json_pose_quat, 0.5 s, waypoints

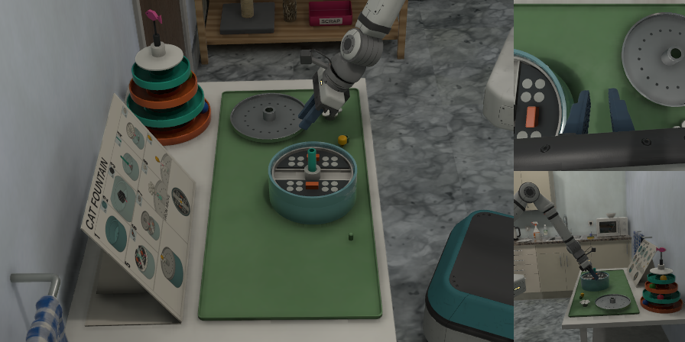R 516 391 110, 51 17 -84, 43 -90 8, 21. Camera -81 1809 1241, 35 -69 -64, -91 -42 -5
{"arm": {"position": [0.516, 0.391, 0.110], "rotation": [0.023, -0.933, -0.222, -0.281], "gripper": 0.021}}

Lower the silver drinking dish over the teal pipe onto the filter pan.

{"arm": {"position": [0.631, 0.272, 0.076], "rotation": [0.156, -0.841, -0.336, -0.394]}}
